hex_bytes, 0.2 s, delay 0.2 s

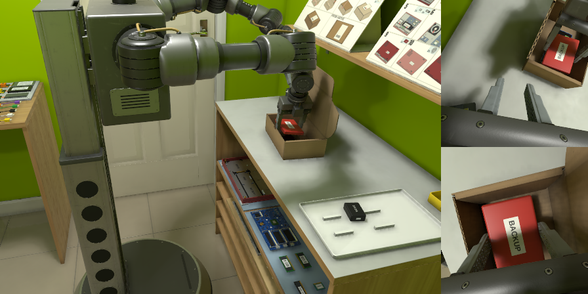R 262 579 1197, -5 96 27, 99 0 17, 76. L 312 491 1366, 29 81 -51, -92 8 -39, 35. Base. Camera 633, 1 49 87, 100 -1 0

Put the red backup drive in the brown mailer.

7FF7FD80A7FC80B805303800800800800800800AFA800800800
